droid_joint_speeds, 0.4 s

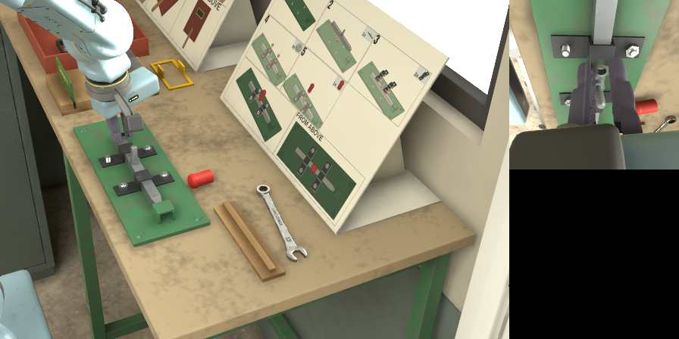R joints -33 11 8 122 -16 46 -75, 368 260 978, 11 7 -99, 95 29 12, 12. Torso joints 459. Camera 111 -741 1667, 36 72 -60, 90 -43 2

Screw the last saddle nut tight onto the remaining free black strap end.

[0.04, 0.03, 0.14, 0.08, -0.07, 0.16, -0.62, 1.00, 0.000]
